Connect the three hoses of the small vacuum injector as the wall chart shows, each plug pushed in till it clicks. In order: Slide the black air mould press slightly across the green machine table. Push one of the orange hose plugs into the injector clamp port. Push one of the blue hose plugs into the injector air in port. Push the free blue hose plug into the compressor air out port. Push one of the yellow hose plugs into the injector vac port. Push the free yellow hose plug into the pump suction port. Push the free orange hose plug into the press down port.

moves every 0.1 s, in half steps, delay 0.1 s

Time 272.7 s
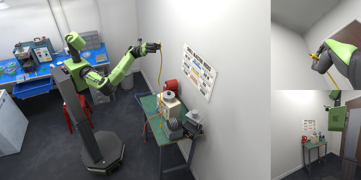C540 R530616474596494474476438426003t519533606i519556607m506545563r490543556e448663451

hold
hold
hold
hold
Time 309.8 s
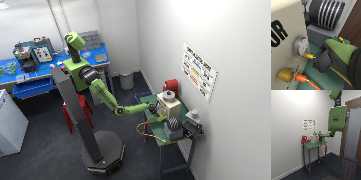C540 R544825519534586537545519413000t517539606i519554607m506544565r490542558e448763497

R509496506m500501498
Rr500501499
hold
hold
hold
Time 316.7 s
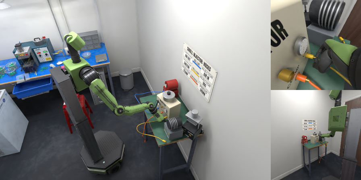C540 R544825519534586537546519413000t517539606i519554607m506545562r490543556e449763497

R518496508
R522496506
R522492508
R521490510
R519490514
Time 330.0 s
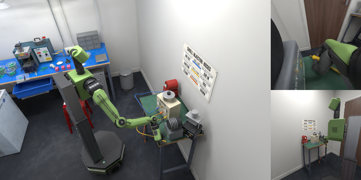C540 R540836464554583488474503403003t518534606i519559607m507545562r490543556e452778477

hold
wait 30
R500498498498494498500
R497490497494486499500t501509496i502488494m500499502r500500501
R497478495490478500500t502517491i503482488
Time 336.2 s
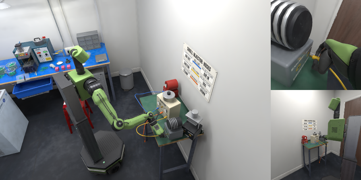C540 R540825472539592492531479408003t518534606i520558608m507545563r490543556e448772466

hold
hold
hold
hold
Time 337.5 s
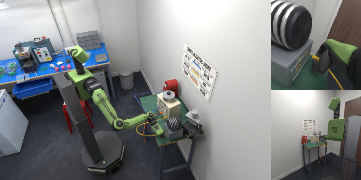C540 R540825472539592492531478408004t519533607i518558607m507545563r490543556e448772466

R504500501504498491500
R511500502511496483500
R513500503510496488500
R513500505
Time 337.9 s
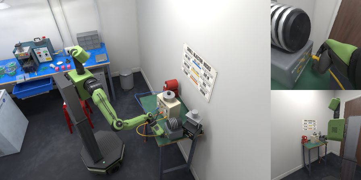C540 R542825472546589497532481407004t519533607i518558607m507545563r490543556e447771464

R509500504
hold
Rt501512493i502489493
Rt502515492i503487492
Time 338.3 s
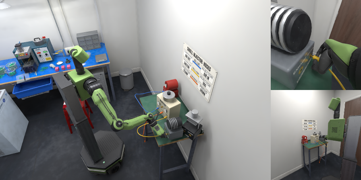C540 R543825473546589498532481407003t519533607i519557607m507545563r490543556e447771465

Rt502517490i504485490
Rt502519489i504483488
Rt502521488i504481486
Ri505480486
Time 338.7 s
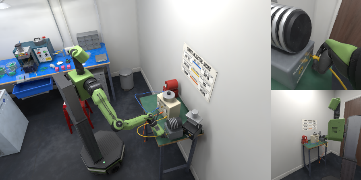C540 R543825472546589498532481407002t519534606i519557607m507545563r490543556e448771465

hold
hold
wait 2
R498500500
R494500499500498498500
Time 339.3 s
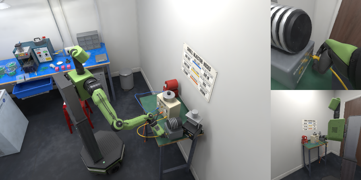C540 R543825473547588498532481407002t518534606i519557607m507545563r490543556e447771465

R495500497501496494500t503519489i505481487
R497500497504492491500t502515492i503485490m500500499r500501499
R498502498508488488500t501511495i502489493m500500498
R498504500508488490500t501508497i502491495m500500499
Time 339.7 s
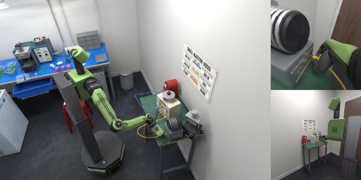C540 R543825472551586502535482408002t519534606i519557607m507545562r490544555e446769462

R498502502505492495500
R498502502t500509496m500500501r500500501
hold
hold
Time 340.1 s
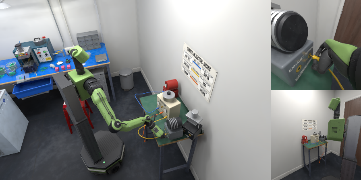C540 R542825472554584508539484409003t519533607i519557607m507545562r490544555e445766458

hold
hold
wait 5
R502498498495504505500
R501498496488510511500
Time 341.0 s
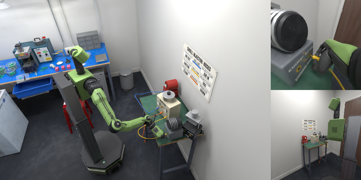C540 R542825472554584508539484409003t519533607i519557607m507545562r490544556e445766458

R500498498487512515500
R498498500489512517500
R497500503490510519500
R495500505492508518500
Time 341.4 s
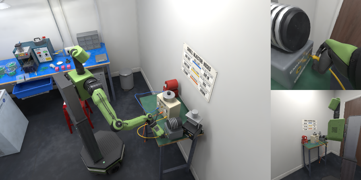C540 R542825472545589497533480408003t519533607i519557607m507545562r490544556e447771464

R497500505494506511500
hold
hold
hold
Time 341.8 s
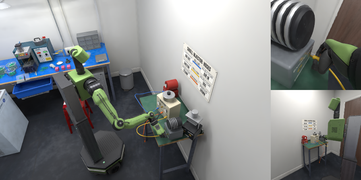C540 R541825472537593491531479407003t519533607i519557607m507545562r490544556e449773468

hold
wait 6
R502498500500500500500
R504498501
R511500502502500500500
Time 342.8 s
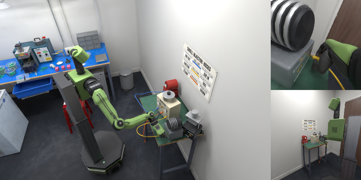C540 R542825472537592491531479407003t519533607i519557607m507545562r490544556e449773468

R513500503
hold
R503500503
Rt501512493i501489494r500499500
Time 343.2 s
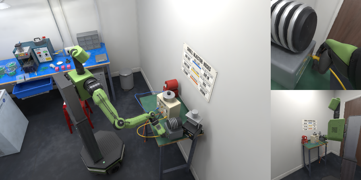C540 R543825472537593492531480407003t518533607i519557607m507545562r490544556e450773469

Rt501510494i501491495
hold
Rt501512493i502489494
Rt501514492i503487492
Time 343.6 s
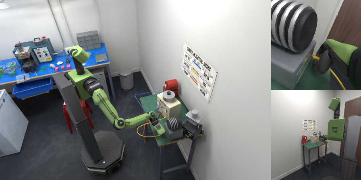C540 R543825472537593493531480407003t518534606i519557607m507545562r490543556e450774469

Ri503487493
Rt501509495i502491495
Rt501510495i502490495
R504500501500498500500t501513493i503487493
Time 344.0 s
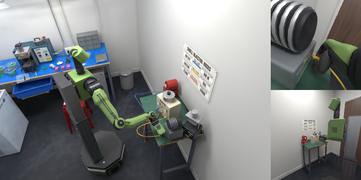C540 R543825472537593493531480407003t518534606i519558607m507545562r490543556e450774469

R509500502t501516491i503485491
R511498502500500500500t502518489i504483489
R511498504502504502500t503521487i504481487
R511498506504508499500t504523485i505479485
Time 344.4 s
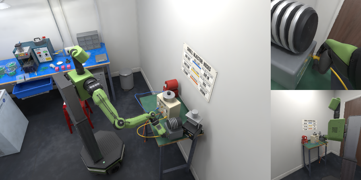C540 R544825472537593493531481407002t517534605i519557607m507545562r490543556e451774470

R514496507504508499500i505478484
R514496507505508497500
R518494506505508497500
R518494506504508501500
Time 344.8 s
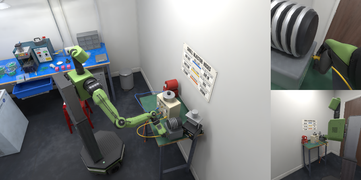C540 R545825473538592494525484404001t515535605i519558607m507545562r490543556e452775472

R518492508503508505500
R520494508502502502500
R520494508502496498500
hold
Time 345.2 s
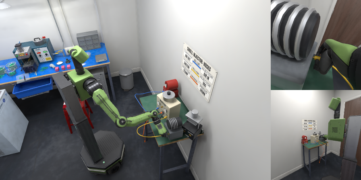C540 R545825473536593494521485403001t513536605i519558607m507545562r490543556e454775475

hold
hold
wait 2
R513494505
R509494504500498498500
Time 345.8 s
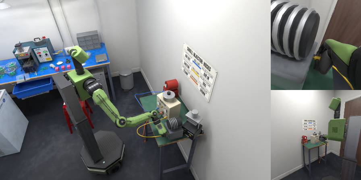C540 R546825473536593494521485403001t513536605i519558607m507545562r490543556e454775475

R505494505
R503494503498500500500t506517491i504482489
Rt501506497i501493497
R505496505t499499500i500500499
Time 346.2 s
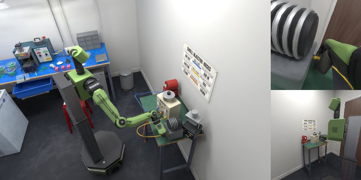C540 R545825473537593493521484404001t514536605i518558607m507545562r490543556e453775474

Rt500498500i500501500
R503498503t500497500i500502499
Rt501496499i500503499
R500500498t502493500i499506500m500499505r500498504
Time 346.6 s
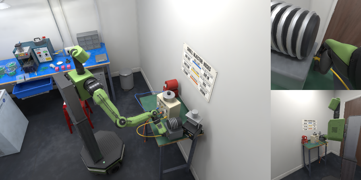C540 R546824474537593493522484404006t513532606i518561607m507545562r490543556e453775474

Rt503495501m500499506r500499505
Rt503498501m500500506r500500506
Rm500500506r500499506
R497500503m500499505
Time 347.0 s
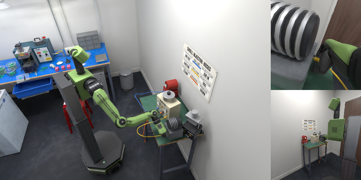C540 R546824473537593493522484404013t516527606i517566607m507545569r490542562e453775474

R485502499497498503500t501500500m500499504r500499503
R474504495493498506500
R468506493491496506500
R468506494493496506500
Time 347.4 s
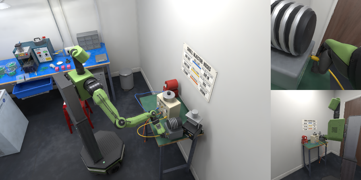C540 R542825472535593490523482404012t517527606i517566607m507543574r490541565e452775472

R481502496495498503500
hold
R500500500
hold
